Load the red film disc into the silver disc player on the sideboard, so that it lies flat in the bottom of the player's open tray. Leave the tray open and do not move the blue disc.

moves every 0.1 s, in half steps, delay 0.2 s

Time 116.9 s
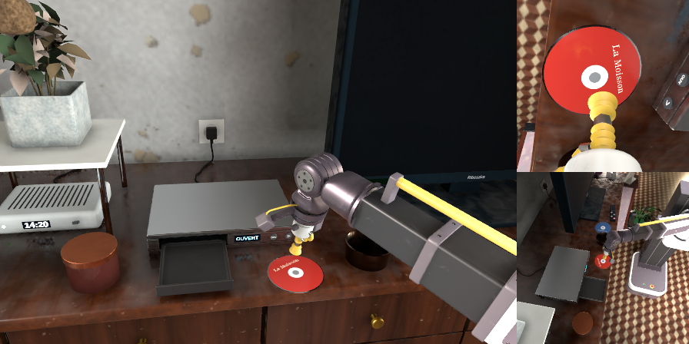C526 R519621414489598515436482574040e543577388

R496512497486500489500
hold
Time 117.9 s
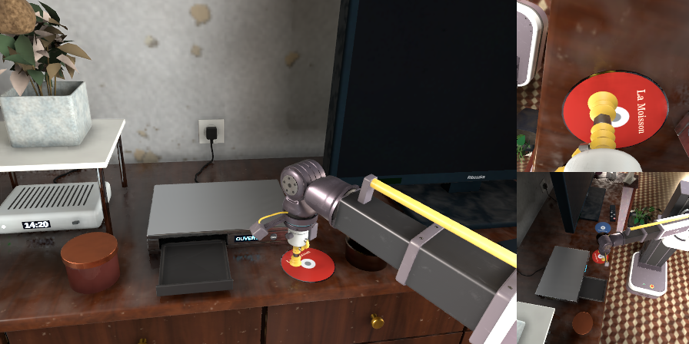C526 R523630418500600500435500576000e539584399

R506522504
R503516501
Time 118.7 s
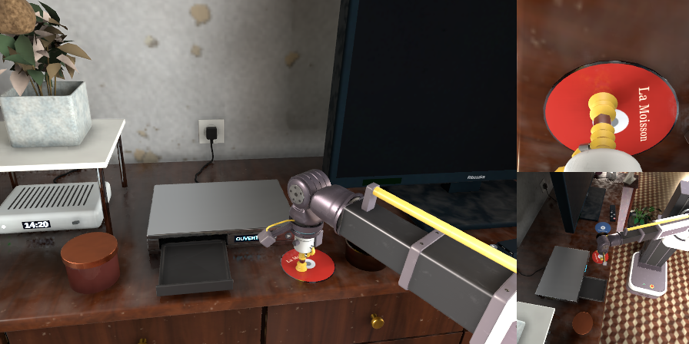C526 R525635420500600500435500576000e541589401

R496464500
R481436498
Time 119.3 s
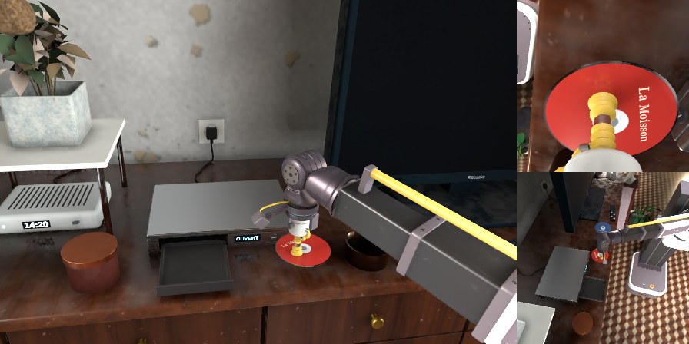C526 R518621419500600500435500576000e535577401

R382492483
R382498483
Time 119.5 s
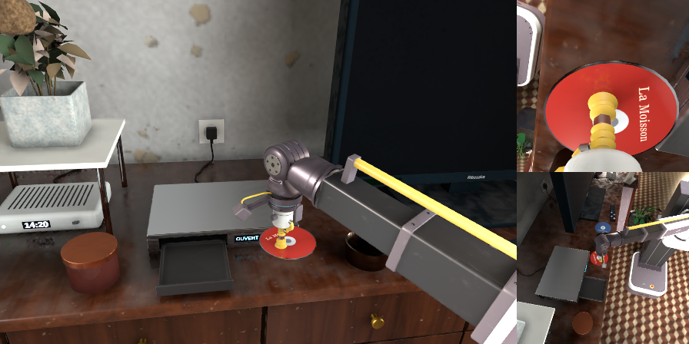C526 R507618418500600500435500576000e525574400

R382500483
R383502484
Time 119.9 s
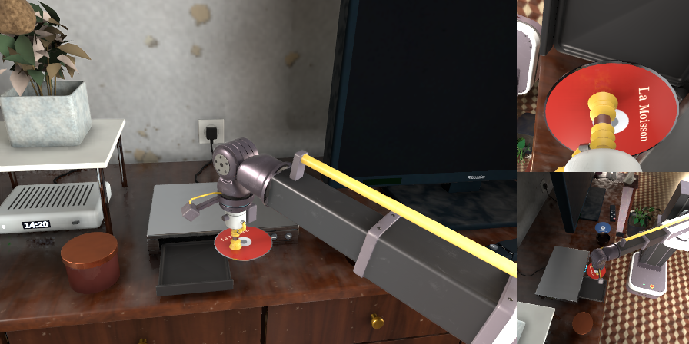C526 R484618414500600500435500576000e503574398

R411518486
R440524492
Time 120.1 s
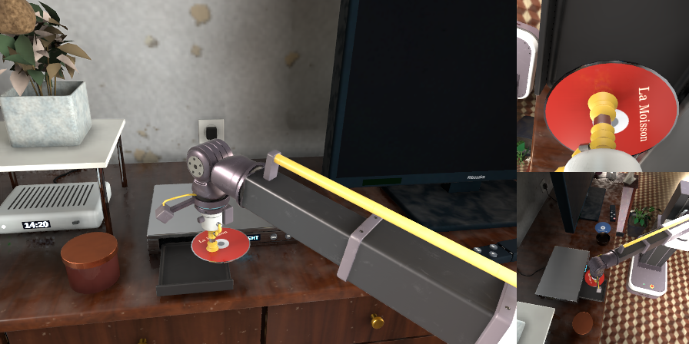C526 R473619413500600500435500576000e493574397

R467526496
R487518497
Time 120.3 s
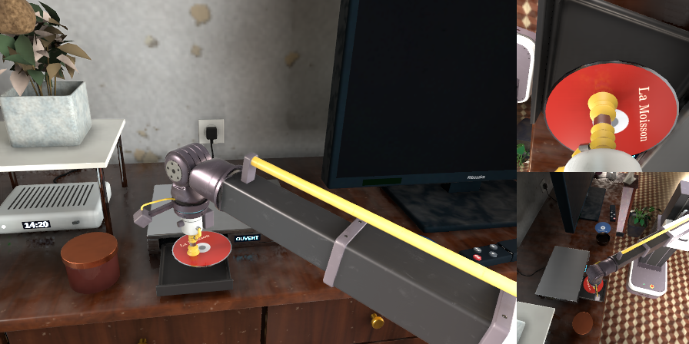C526 R466621412500600500435500576000e486576397

hold
R500500500
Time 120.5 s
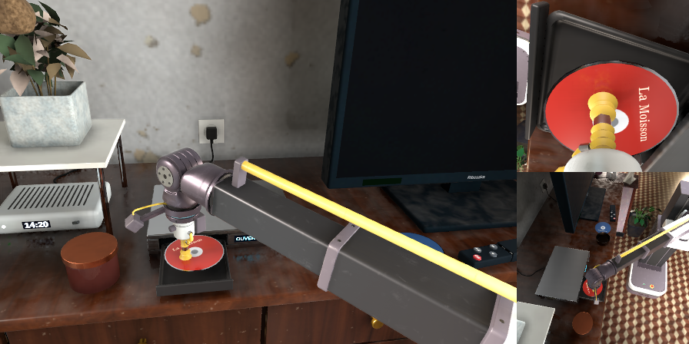C526 R465623411500600500435500576000e485578397

hold
hold
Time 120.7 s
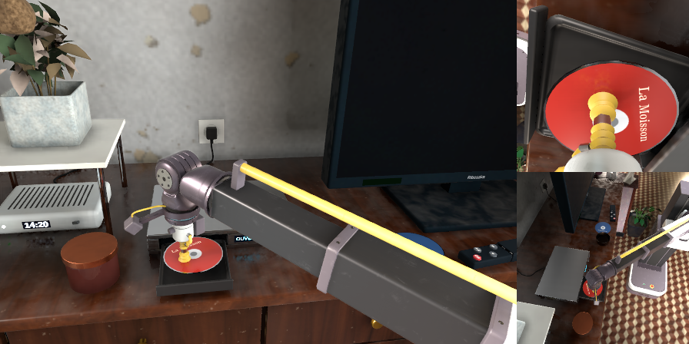C526 R465623411500600500435500576000e485578397

R501512502
R501524502
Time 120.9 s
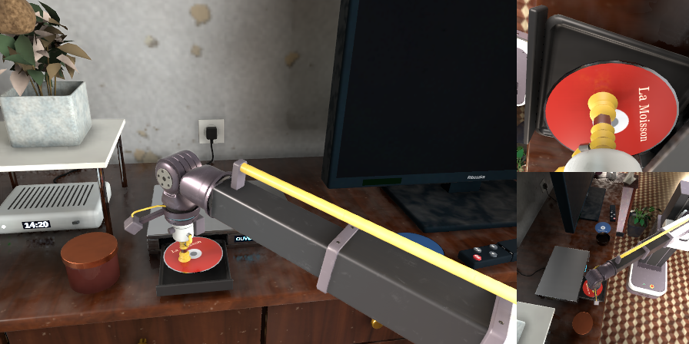C526 R465623411500600500435500576000e485578397

R501530502
R501526502
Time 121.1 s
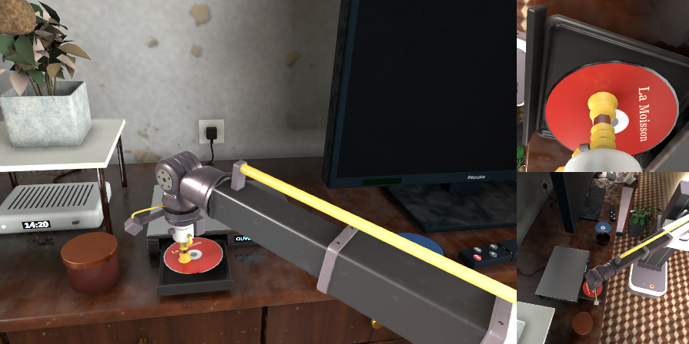C526 R465626411500600500435500576000e485580397

R501520502
R500514500
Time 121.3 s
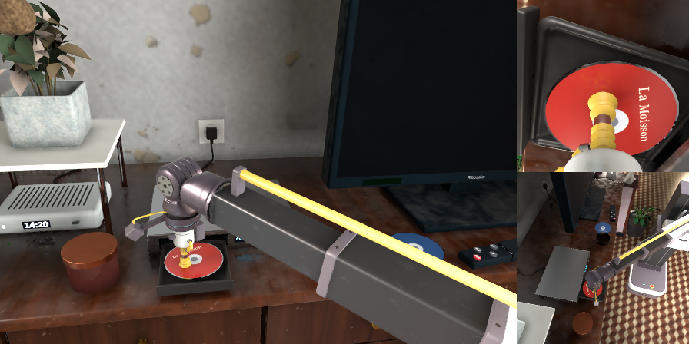C526 R465628412500600500435500576000e485583397

hold
R500502500
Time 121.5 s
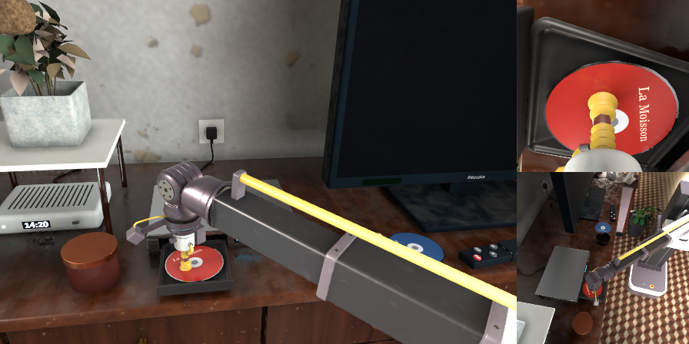C526 R465630412500600500435500576000e485584397

R500502500
hold
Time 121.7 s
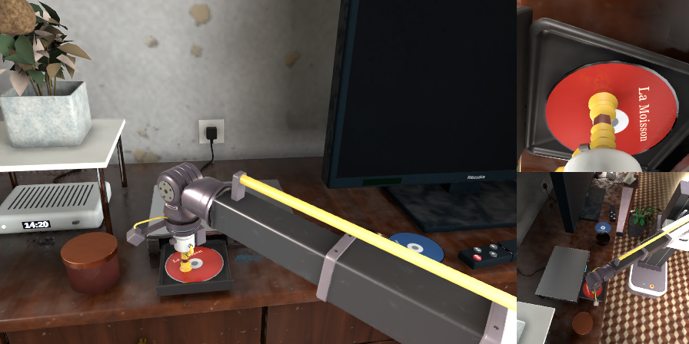C526 R465630412500600500435500576000e485584397

hold
R500502500500500500530
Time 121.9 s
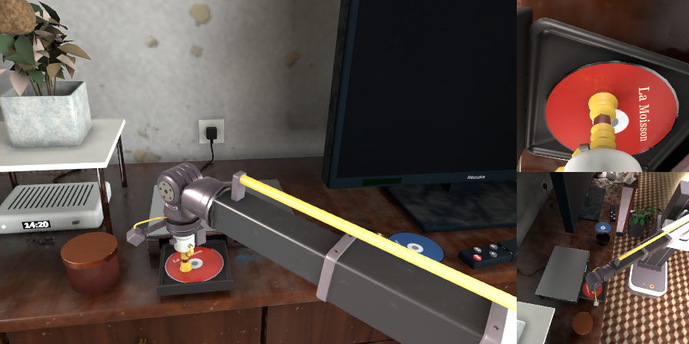C526 R465630412500600500435500576000e485584397

hold
hold
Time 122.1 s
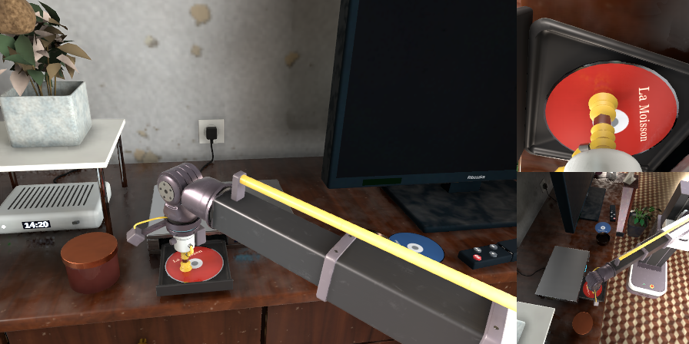C526 R465630412500600500435500576000e485584397

hold
hold
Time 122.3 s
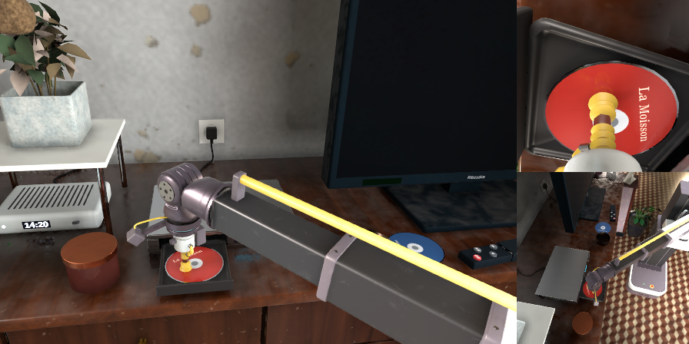C526 R465630412500600500435500576040e485584397

hold
R500494500504500504500
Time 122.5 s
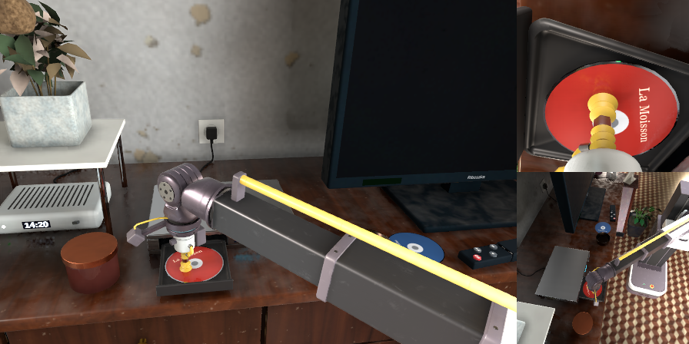C526 R465630412500600500435500576040e485584397

R500482500512500514500
R503460496520500526500
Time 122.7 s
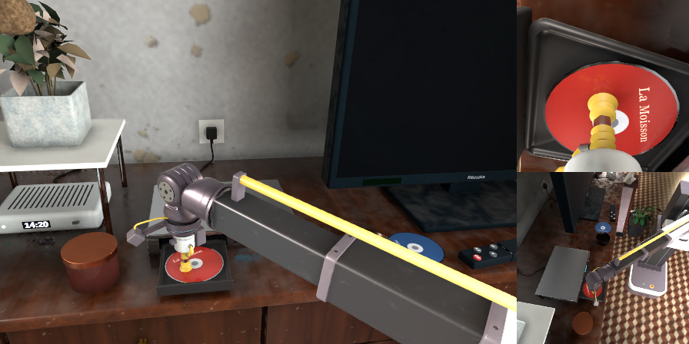C526 R465630412499600501435499576040e485584397

R506438495522500531500
R513422491524500535500
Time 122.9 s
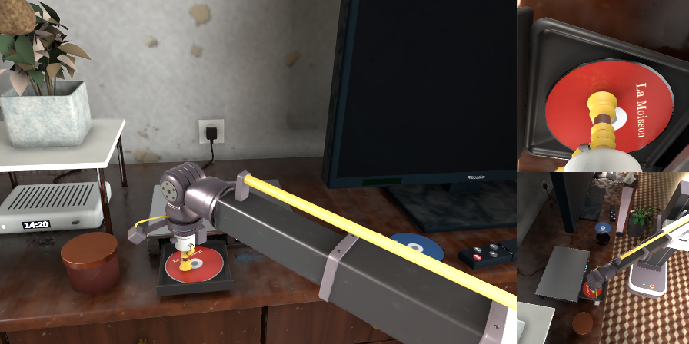C526 R465628412494600505435492575040e487583396

R522414485524500535500
R530420479526500534500
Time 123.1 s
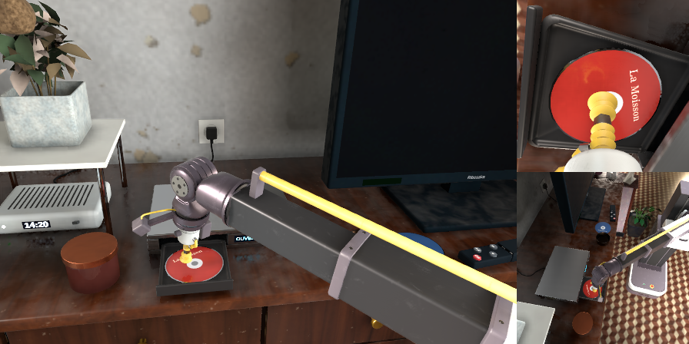C526 R466619411480597514437476574040e496576389

R534434474526500534500
R531454478523500533500
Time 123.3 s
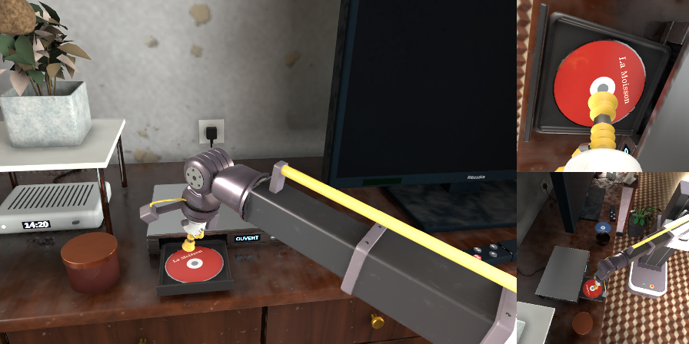C526 R469611409469592522441463571040e504571384

R525470483521500530500
R515482490516500523500
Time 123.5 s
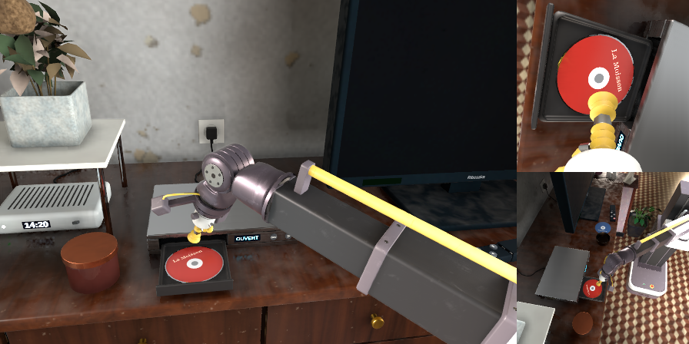C526 R472606406459586530446451568040e512570378

R506492495511500513500
hold
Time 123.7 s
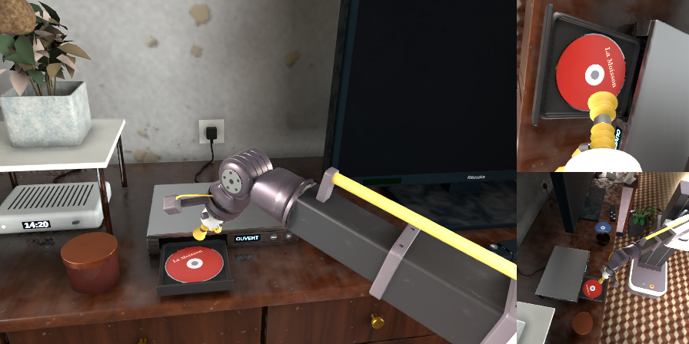C526 R474604405452580535450442565040e517570374

hold
hold
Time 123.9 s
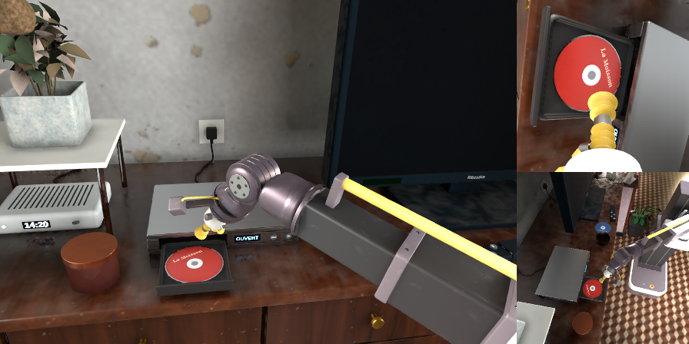C526 R474604405450579536451440563040e518571373

hold
hold
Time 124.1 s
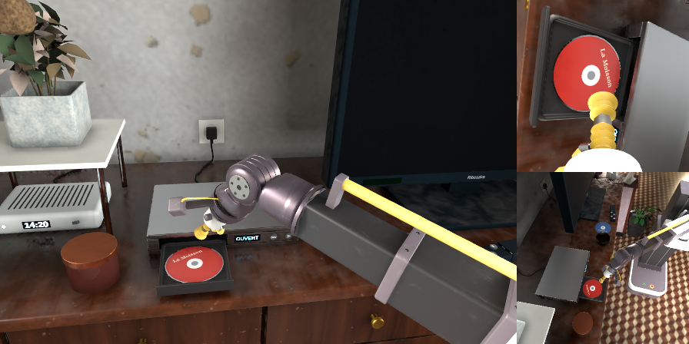C526 R474604405450579536451440563040e518571373

hold
hold
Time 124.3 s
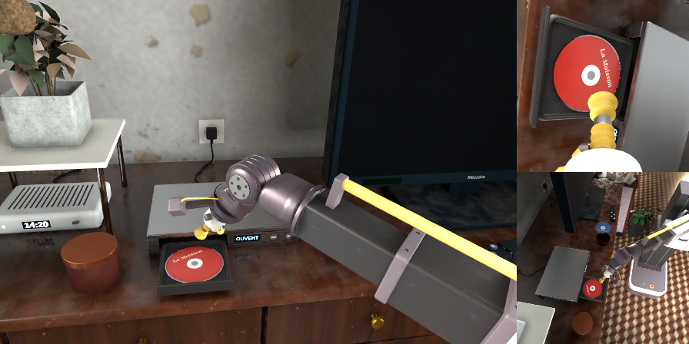C526 R474604405450579536451440563040e518571373

hold
hold
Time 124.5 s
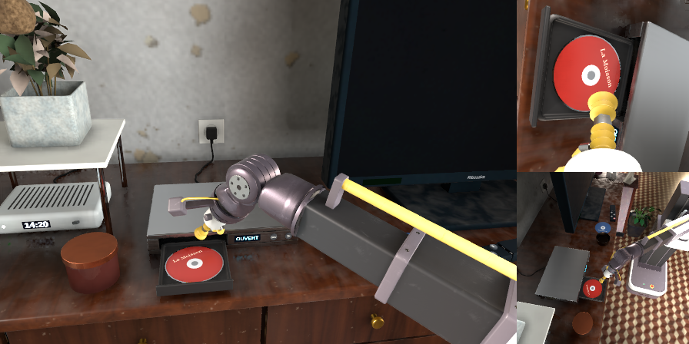C526 R474604405450579536451440563040e518571373

hold
hold
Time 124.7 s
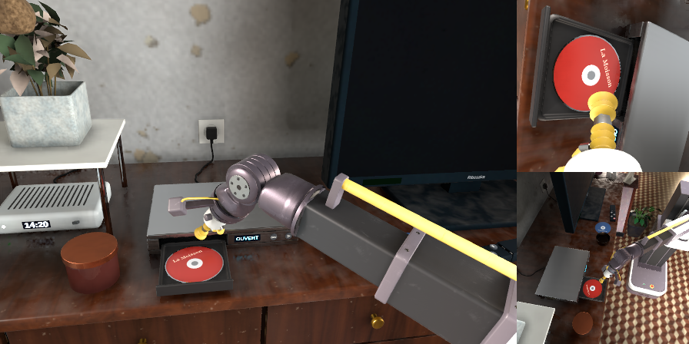C526 R474604405450579536451440563040e518571373

hold
hold
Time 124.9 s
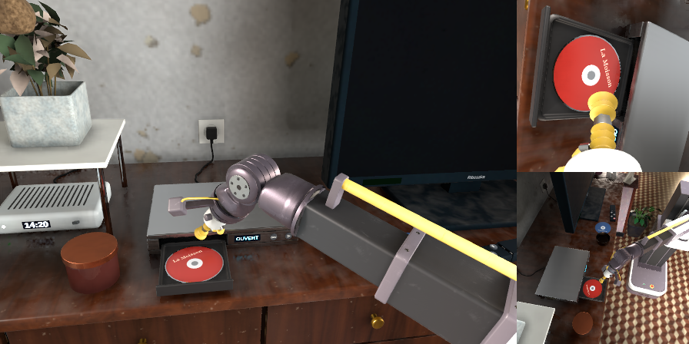C526 R474604405450579536451440563040e518571373

hold
hold
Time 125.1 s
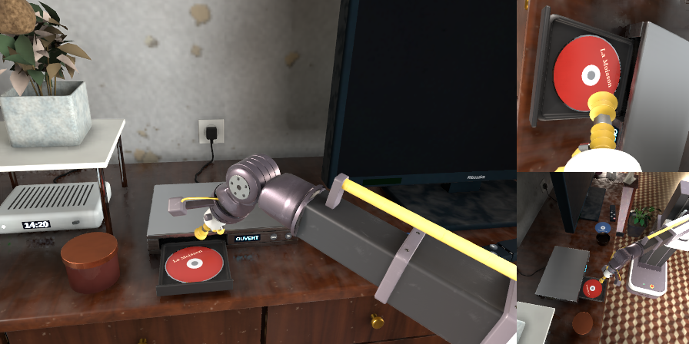C526 R474604405450579536451440563040e518571373

hold
hold
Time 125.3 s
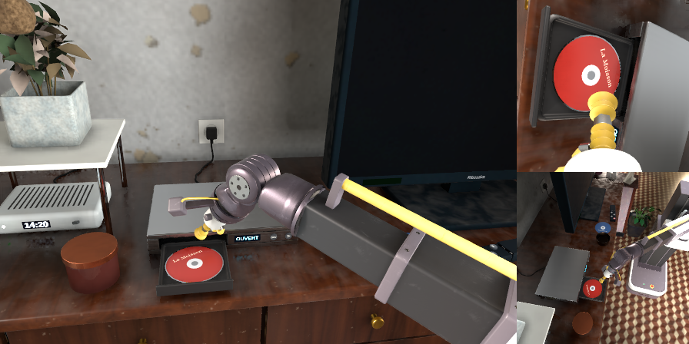C526 R474604405450579536451440563040e518571373

done
